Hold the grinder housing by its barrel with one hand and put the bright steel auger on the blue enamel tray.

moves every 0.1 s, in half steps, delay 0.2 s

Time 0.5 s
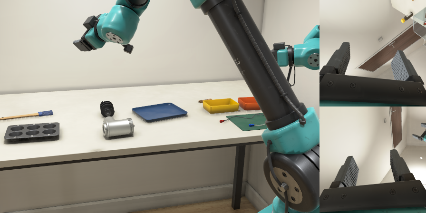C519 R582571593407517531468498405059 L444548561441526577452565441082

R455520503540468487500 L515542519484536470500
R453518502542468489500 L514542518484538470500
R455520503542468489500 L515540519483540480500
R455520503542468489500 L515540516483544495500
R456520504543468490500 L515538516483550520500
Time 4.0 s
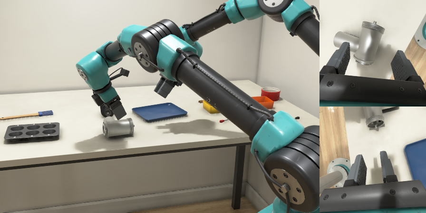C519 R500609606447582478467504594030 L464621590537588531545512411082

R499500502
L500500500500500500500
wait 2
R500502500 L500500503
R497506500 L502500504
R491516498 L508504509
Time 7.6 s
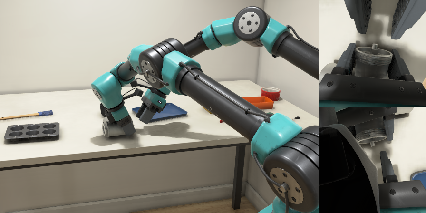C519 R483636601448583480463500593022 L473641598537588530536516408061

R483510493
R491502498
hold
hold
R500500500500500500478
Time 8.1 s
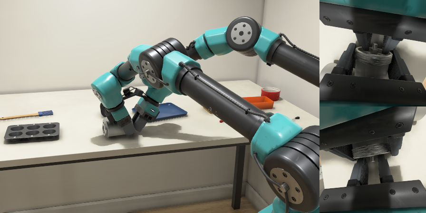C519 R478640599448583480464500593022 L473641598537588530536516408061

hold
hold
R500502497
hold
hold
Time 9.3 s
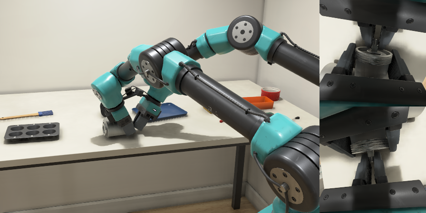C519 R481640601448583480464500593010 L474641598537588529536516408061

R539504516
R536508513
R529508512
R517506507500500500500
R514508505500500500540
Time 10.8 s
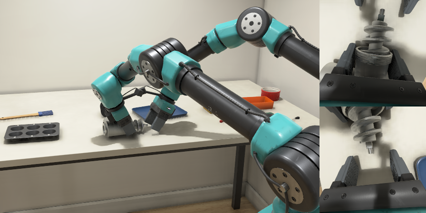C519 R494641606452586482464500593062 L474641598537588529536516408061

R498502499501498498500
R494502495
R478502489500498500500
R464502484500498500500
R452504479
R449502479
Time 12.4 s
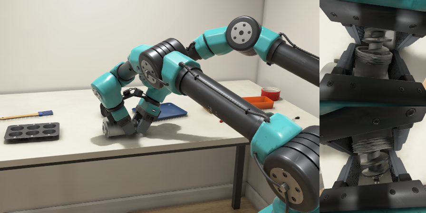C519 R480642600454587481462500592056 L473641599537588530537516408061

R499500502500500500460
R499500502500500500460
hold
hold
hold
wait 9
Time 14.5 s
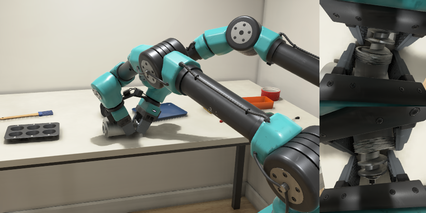C519 R481642599454587480461500592052 L473641599537588530537516408061

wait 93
R499500504500502500510
R499500504500502500508
hold
hold
hold
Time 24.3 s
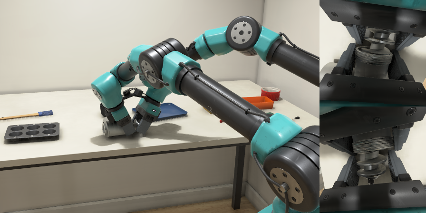C519 R480642600454587481462500593060 L473641598537588530536516408061

R502500501
R503498503
R506498502
R504500501
hold
R500500500500500500460
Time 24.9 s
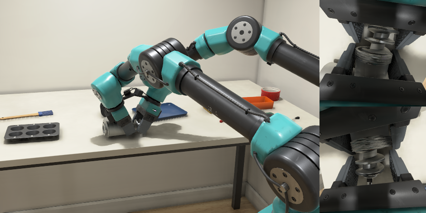C519 R481641600454587481462500593060 L473641598537588530536516408061

R500500500500500500460
R500500500500500500460
R500500500500500500490
R500500500500498500490
R501498498500498500490
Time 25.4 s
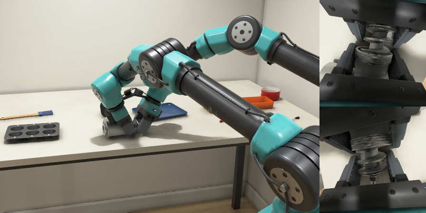C519 R481642600454587481463500593049 L474641598537588529536516408061

hold
hold
hold
hold
R506498500
R511498502501498498500
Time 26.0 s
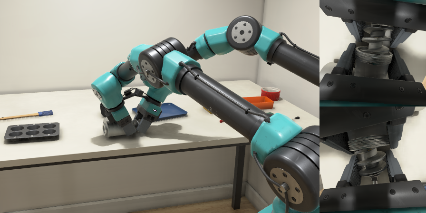C519 R481642601454587481463500593048 L474641598537588529536516408061

R527498508501498496500
R542498516501500496500
R551498521501502496500
R552494522502502494500
R545486518
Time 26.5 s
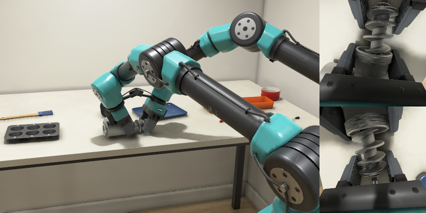C519 R490642604456588483463500593048 L474641598537588529536515408061

R532472515501500498500
R518454510500502497500
R508436509500504497500
R506436521501510498500
R508446539501516498500
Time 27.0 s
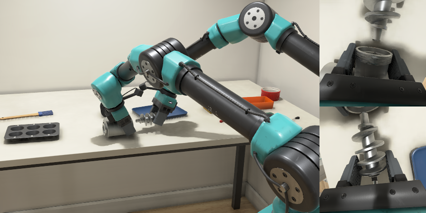C519 R497635607459590484464500593048 L474641598537588529536516408061

R511468557498524499500
R513484570498532499500
R515496574501534498500
R515496574503534500500
R513498576502534501500
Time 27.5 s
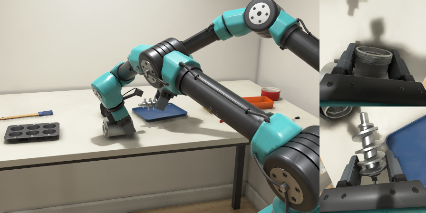C519 R500625621459591493485501599048 L473641598537588529536516408061

R512498574502534501500
R515502574502534501500
R514506571500534503500
R511516563502530504500
R509526550502522504500
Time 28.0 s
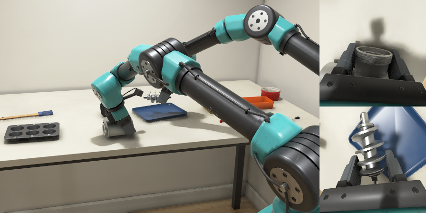C519 R504626643459591509521500598048 L473641598537588529536516408061

R505528528500514503500
R504524514
R500514503
R500502500502500501500
R498496499
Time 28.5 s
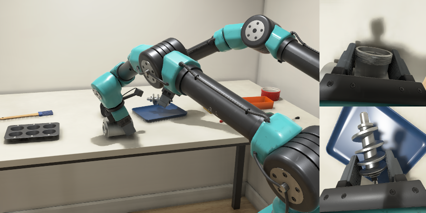C519 R506633651459590513532501595048 L473641598537588529536515408061

hold
hold
R500500500
R502506501
R502518501
R502528501
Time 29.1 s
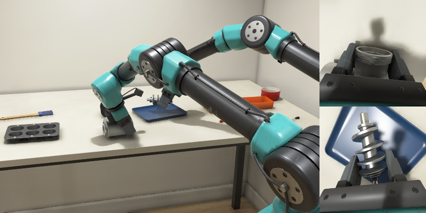C519 R506633651459590514532500595048 L473641598537588529536515408061

R502532501
R500530503
R500520503
R502510501
hold
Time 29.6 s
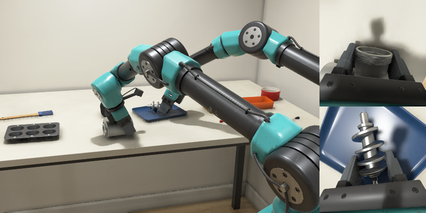C519 R506642651458590514532500595048 L473641598537588529536515408061

R503504500500500500500
hold
hold
R500504500500500497511
hold
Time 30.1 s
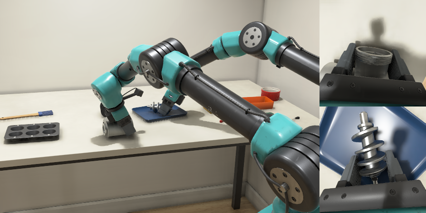C519 R506642651457589514532500595048 L473641598537588529536515408061

hold
hold
hold
hold
L500498500500500500515
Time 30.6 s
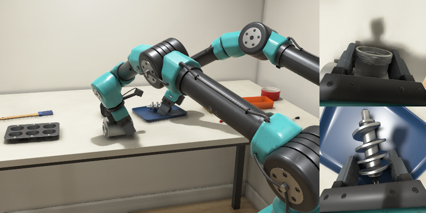C519 R506642651458590514532500595059 L473641598537588529536515408061

R501500498
R504494498
R511478496
R519458493
R526442491 L498498499
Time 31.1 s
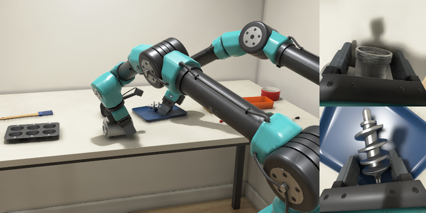C519 R507641651458590514532500595059 L473640598537588529536515408076

R529436488499500502535 L497494497
R530442484 L491478492
R528450480 L483460485
R527458476 L479444479
R527460473 L478434473500500500518
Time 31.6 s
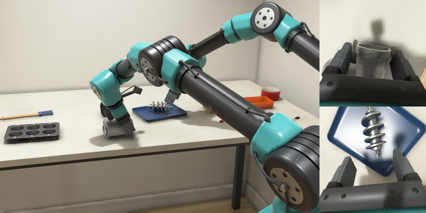C519 R514626648458590514532500595078 L472637597537588529536516408076

R525462471 L491430465
R525462471 L507432456
R524466476 L522434450
R520472480 L529440449
R512482486 L524454460
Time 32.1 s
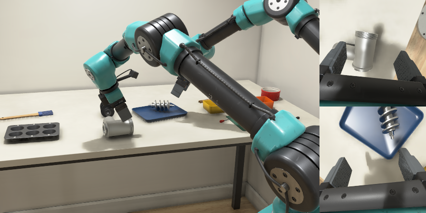C519 R521615640458590514532500595094 L470619588537588530536516408094

R507490492 L515470476
L506486490
hold
hold
R500500500 L500500500
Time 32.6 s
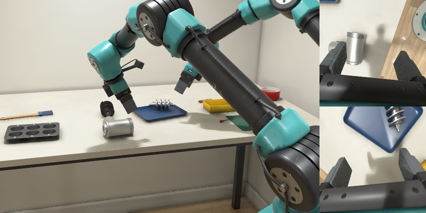C519 R523612638458590514532500595094 L475610580537588530536516408094

hold
hold
hold
hold
hold
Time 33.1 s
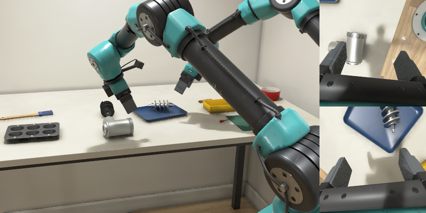C519 R523612638458590514532500595094 L475610580537588529536516408094

hold
hold
hold
hold
hold
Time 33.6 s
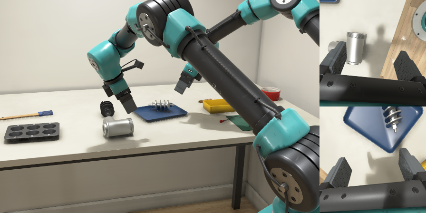C519 R523612638458590514532500595094 L475610580537588529536516408094

hold
hold
hold
hold
hold
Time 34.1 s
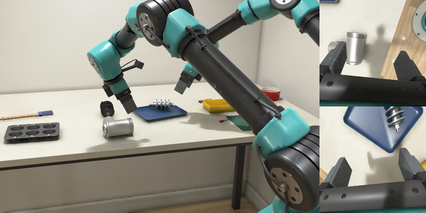C519 R523612638458590514532500595094 L475610580537588529536516408094

hold
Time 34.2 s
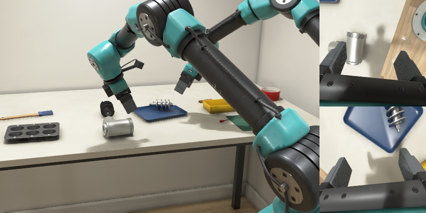C519 R523612638458590514532500595094 L475610580537588529536516408094

hold
hold
hold
hold
hold
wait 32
done
